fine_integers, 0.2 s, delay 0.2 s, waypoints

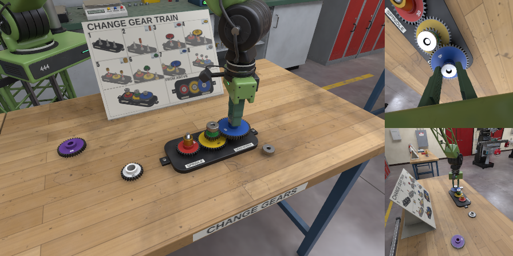R 917 -50 917, 0 0 -100, -55 83 0, 30. Base. Camera 1047 -540 1279, -37 70 -61, 89 45 -2
91710,-4982,91699,-9027,30085,-1,3004,0,0,0

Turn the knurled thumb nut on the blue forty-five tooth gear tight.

91721,-4987,91721,-2338,31324,-3,3929,-43,-47,-8
